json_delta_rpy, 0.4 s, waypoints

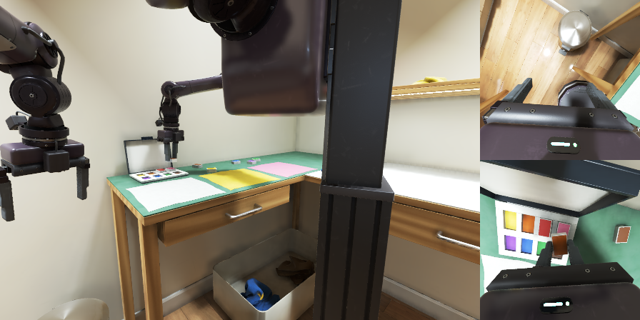R 602 -241 874, 8 -1 -100, -8 -100 0, 30. L 434 280 872, 18 0 -98, 0 -100 0, 110. Base. Camera -93 490 1031, 43 -89 -17, -90 -44 0

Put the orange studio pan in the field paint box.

{"right": {"position": {"x": 25.2, "y": 52.6, "z": -7.9}, "rotation": {"roll": 0.0, "pitch": 0.5, "yaw": -14.9}, "grip": 0.22}, "left": {"position": {"x": 0.1, "y": 0.3, "z": -0.3}}, "base": {"forward": 0.1, "left": 0.0, "turn_left": 0.0}}
